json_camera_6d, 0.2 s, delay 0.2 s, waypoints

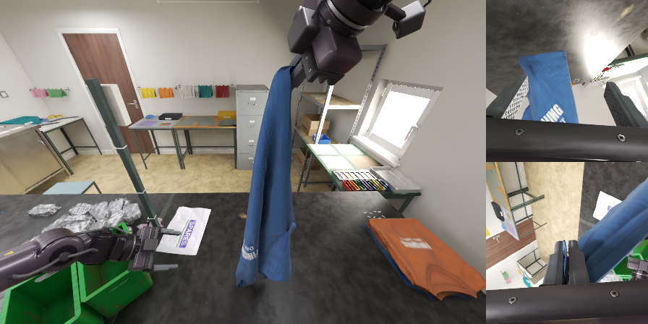R 80 -144 307, -30 26 92, 11 97 -24, 3. L -227 292 543, 70 37 62, -11 -79 60, 89. Base. Head 0 32. Camera 831, 0 -85 -53
{"right": {"position": [0.080, -0.144, 0.307], "rotation": [0.948, -0.028, 0.318, 0.108, 0.965, -0.237], "gripper": 0.003}, "left": {"position": [-0.227, 0.292, 0.543], "rotation": [-0.708, 0.490, 0.508, -0.114, -0.790, 0.602], "gripper": 0.089}, "base": [0.000, 0.000, 0.000], "head": [0.001, 0.560]}

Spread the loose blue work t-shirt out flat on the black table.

{"right": {"position": [0.081, -0.145, 0.306], "rotation": [0.902, -0.242, 0.359, 0.318, 0.932, -0.172], "gripper": 0.000}, "left": {"position": [-0.225, 0.281, 0.539], "rotation": [-0.709, 0.488, 0.510, -0.113, -0.792, 0.600], "gripper": 0.089}, "base": [0.000, 0.000, 0.000], "head": [0.001, 0.562]}
